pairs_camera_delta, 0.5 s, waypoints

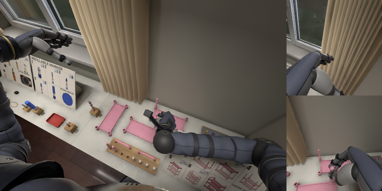R 72 116 641, -34 17 92, 76 -53 38, 4, tips 15 37 124, 24 56 126, 6 56 125, -10 43 56, -22 41 51. L -261 -158 448, 72 17 68, 26 84 -48, 96, tips 15 12 123, 21 -106 124, 4 -106 125, -13 -107 122, -28 -104 102. Base. Camera 847, 0 -60 -80

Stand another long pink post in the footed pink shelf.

R: position x=+143 y=-51 z=+45 rotation rx=-0.9 ry=+21.7 rz=+26.8 grip=-4 thumb thumb_x=+2 thumb_y=+12 thumb_z=-4 index index_x=-1 index_y=-7 index_z=-2 middle middle_x=+0 middle_y=-7 middle_z=-3 ring ring_x=+0 ring_y=+0 ring_z=+0 little little_x=+1 little_y=-1 little_z=+1 | L: position x=+0 y=+0 z=+0 | base forward=+0 left=+0 turn_left=+0.0
